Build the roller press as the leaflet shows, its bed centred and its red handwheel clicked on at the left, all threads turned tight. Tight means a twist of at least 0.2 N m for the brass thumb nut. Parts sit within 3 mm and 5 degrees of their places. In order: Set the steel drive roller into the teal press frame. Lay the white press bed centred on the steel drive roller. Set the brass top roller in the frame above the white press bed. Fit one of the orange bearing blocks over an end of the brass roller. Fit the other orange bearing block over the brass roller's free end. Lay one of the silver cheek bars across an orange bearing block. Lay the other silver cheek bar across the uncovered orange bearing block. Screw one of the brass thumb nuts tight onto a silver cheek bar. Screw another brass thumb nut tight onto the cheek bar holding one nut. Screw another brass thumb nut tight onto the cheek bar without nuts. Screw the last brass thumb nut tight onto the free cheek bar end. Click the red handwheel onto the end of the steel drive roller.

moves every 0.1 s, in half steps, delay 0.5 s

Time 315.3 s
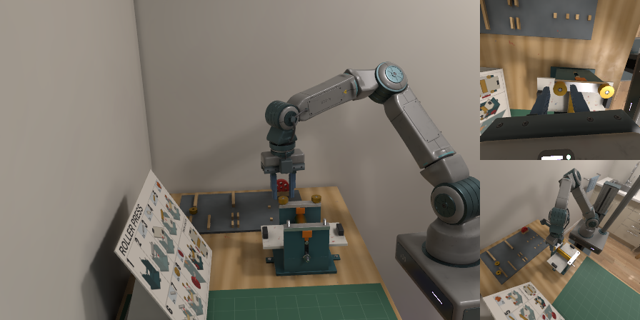C521 R520645564500600500598500518037e598578606

R473492524508496502500
R449490543514492503500
R429490559522486505509e456522489
R416500566528484506500e448528487
R415510567531482510500
R420516566533480511500
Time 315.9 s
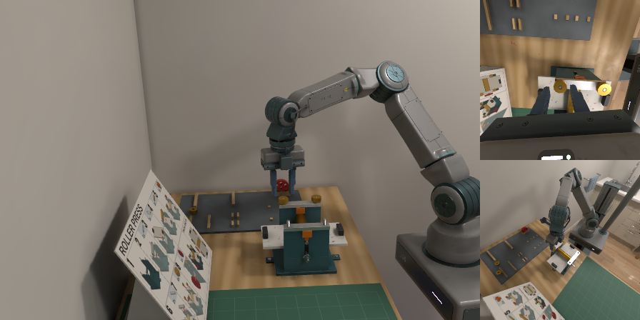C521 R520643564500600502598500518037e598577605

R425520562532480513500
R430524557532480513500
R434526553533480516500
R435528551532480517500
R436530549532480517500e480522503
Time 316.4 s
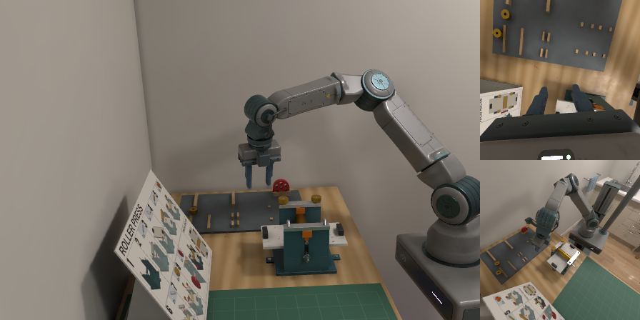C521 R502642579493598521595500530046e587582602

R435536549529480518500
R432540549528480520500
R430544553528480520500
R425548554527480522500
R425552554525482521500
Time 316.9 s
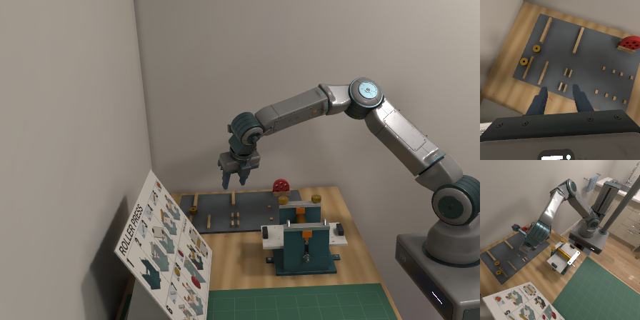C521 R483649594476586545588500547046e579587599

R432552549520484518500
R449542536513488514500
R466528525509492509500
R484512512
hold
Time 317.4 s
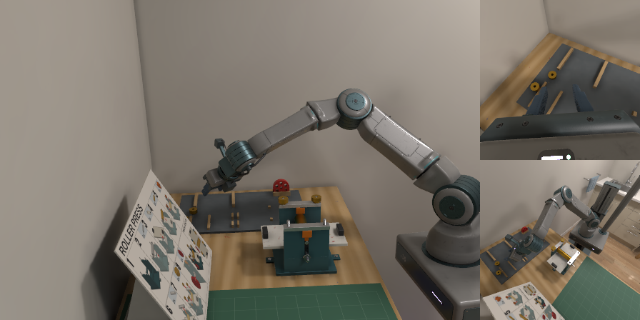C521 R463661609452565560578500563046e571598601

hold
hold
R496508503502500501500
R491518504
R486532508499502502500
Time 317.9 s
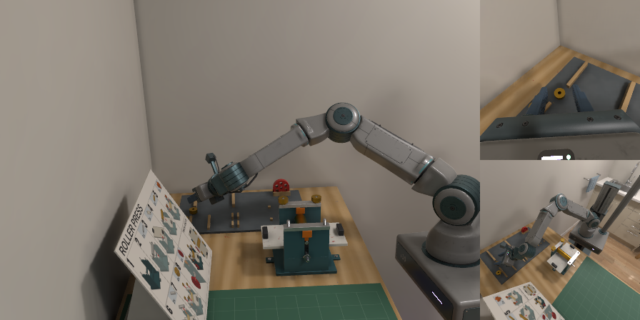C521 R453669616443555561573499568046e567605601

R484540512e484536505
R485542515e484538505
R486536513e486532504
R490526510
R494518506
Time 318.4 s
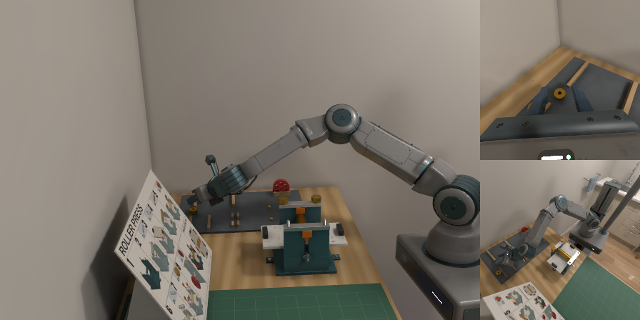C521 R452671617443554562573500568046e565608601

R496510503
hold
hold
R502500501500500500469
hold
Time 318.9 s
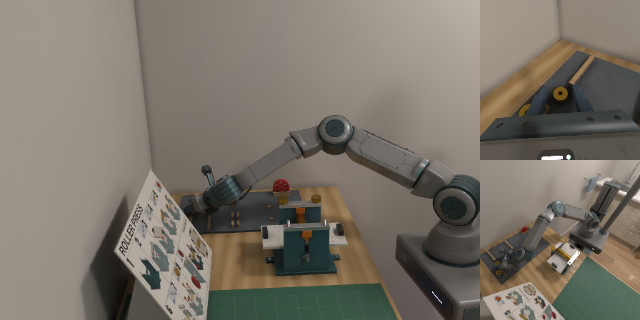C521 R448680620443554562574500568046e562615602

hold
R500498500
hold
hold
hold
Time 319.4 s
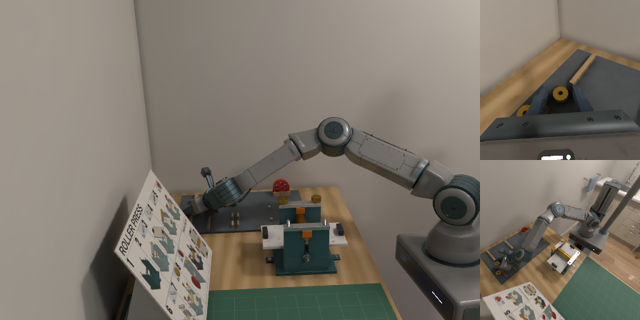C521 R448681620443554562573500568029e562616602

R500484500
R501466498
R505438496
R509416487
R522404473
R534408459500498500500
R543418446
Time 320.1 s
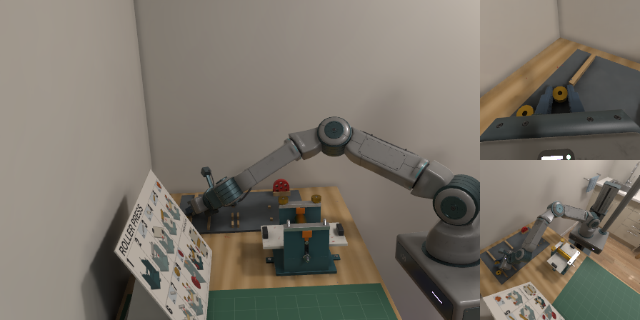C521 R448680620443554562573500568026e562615602

R551428437e539438487
R557442429501498498500
R561450426
R564458421500498500500
R564466417
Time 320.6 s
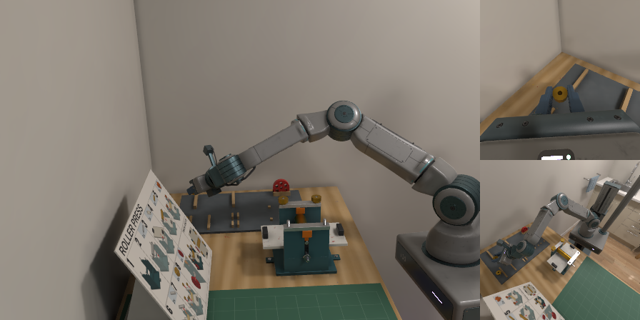C521 R454657614442554561573501569026e571597599

R566474417500498500500
R567478416e532460470
R570482415500498500500e530464471
R570486415e527466467
R568490414500498500500e525468463
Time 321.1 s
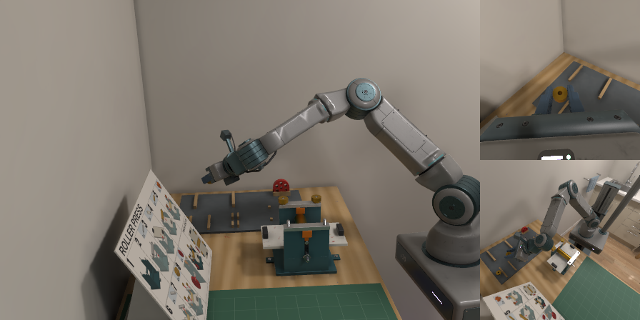C521 R468644596441554560572500570026e579585595

R569494412e523472462
R568498414500498500500e518476462
R568500414e514480462
R568504414e510484462
R567506416501498498500e505488462
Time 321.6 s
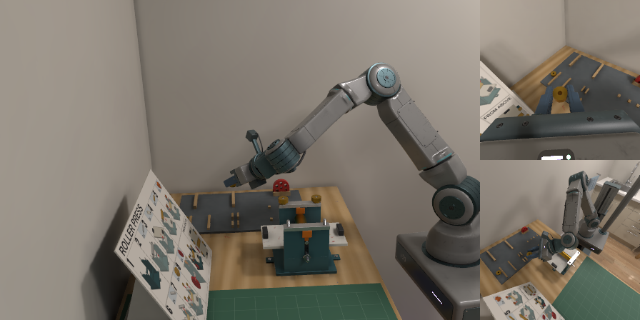C521 R486638574440553559570501571026e588573586

R565510419e500494463
R558514427e494498465
R544514444e489500474
R528512465498500499500
R513508484
